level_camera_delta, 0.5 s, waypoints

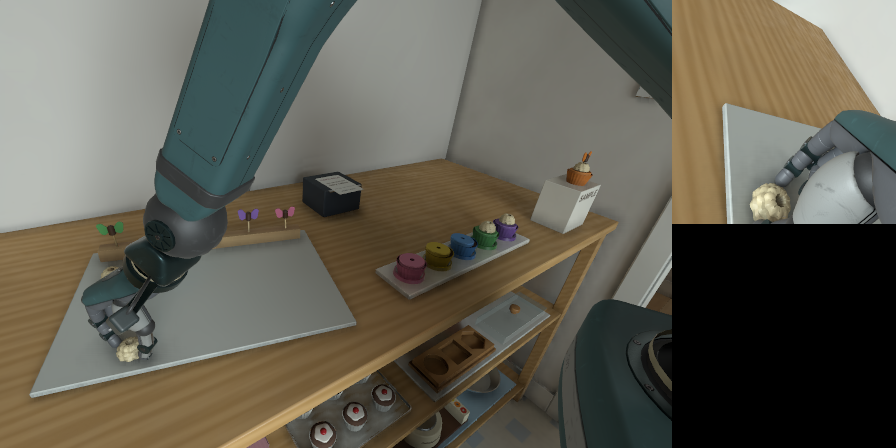R -249 370 320, 0 100 0, -95 0 32, 20, tips 15 22 124, 15 72 125, 6 44 74. Base. Camera 1213, 3 47 88, 100 -7 0

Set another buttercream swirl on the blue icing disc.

R500500500500501499481t500507499i500492499m500500498 B500500500
